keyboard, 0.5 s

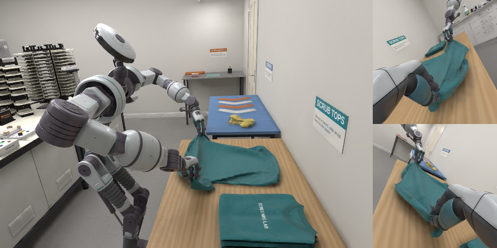R -17 676 1050, 15 97 20, 60 -25 76, 0, tips 21 48 153, 31 63 155, 7 62 153. L 53 672 1608, 9 97 -24, -35 26 90, 0, tips 21 -46 154, 31 -64 155, 6 -61 153. Base. Camera 763, -2 35 94, 100 7 0

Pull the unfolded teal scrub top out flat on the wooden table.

R> a10 f18 w1 q2 L> a25 f19 w1 e2
